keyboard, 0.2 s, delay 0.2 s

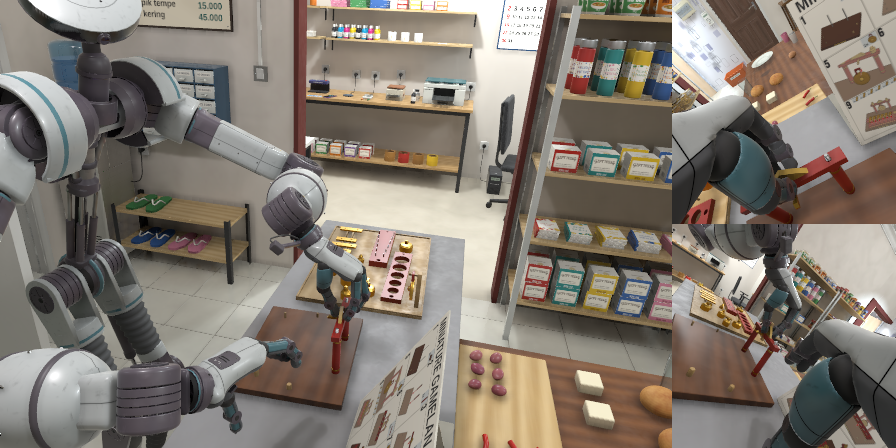R -108 625 670, 33 87 36, 58 -49 66, 119, tips 21 -14 152, 30 130 154, 6 130 154. L 37 618 913, 7 100 -2, -98 7 16, 8, tips 21 -43 153, 34 -71 155, 9 -72 154. Base. Camera 1620, 1 41 91, 100 -4 0

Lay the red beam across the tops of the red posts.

L> z22 thumb 0 2 0
